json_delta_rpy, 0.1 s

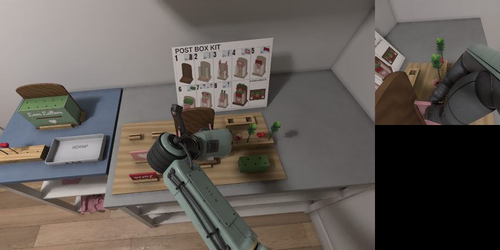R 595 -9 971, 63 -17 -76, -34 -94 -7, 0, tips 20 40 149, 23 61 150, 8 54 76, -13 52 67. Base. Camera 283 143 1506, 56 -12 -82, -28 -96 -5

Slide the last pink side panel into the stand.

{"arm": {"index": {"index_x": 0.0, "index_y": 1.4, "index_z": 1.0}}}
